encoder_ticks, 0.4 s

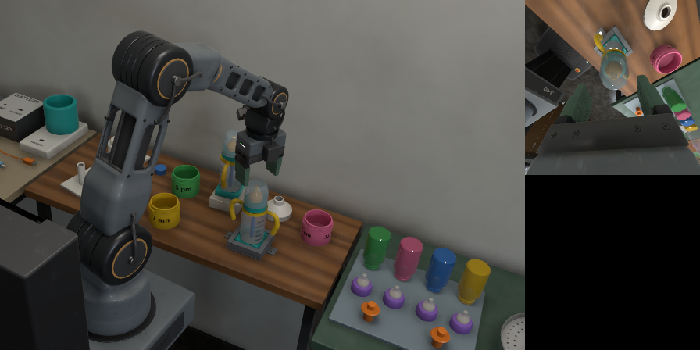R joints 12 13 110 0 56 104, 459 -82 214, 0 0 -100, 90 -44 0, 72. Torso joints 496. Base. Camera -538 -544 980, 75 34 -58, 47 -88 9
2182,2195,3305,2051,2690,3232,72,496,0,0,2048

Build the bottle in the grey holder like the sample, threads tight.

2181,2082,3328,2051,2781,3233,72,496,0,0,2048
